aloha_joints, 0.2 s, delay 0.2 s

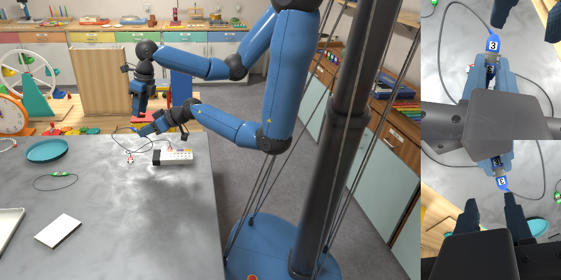R joints -31 32 79 -1 -97 -147, 583 82 190, 20 11 -97, 3 99 11, 34. L joints -25 -6 98 -39 -45 41, 561 106 119, 85 11 -51, 6 -99 -10, 16. Torso joints 755. Base. Camera 48 919 681, 25 -80 -54, -95 -30 1
[-0.429, -0.097, 1.719, -0.686, -0.791, 0.714, 0.17, -0.539, 0.557, 1.372, -0.013, -1.698, -2.568, 0.36, 0.755, 0.000, 0.000, 0.000]

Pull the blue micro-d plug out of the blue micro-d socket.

[-0.428, -0.101, 1.720, -0.684, -0.781, 0.709, 0.00, -0.568, 0.580, 1.276, -0.031, -1.598, -2.623, 0.36, 0.755, 0.000, 0.000, 0.000]
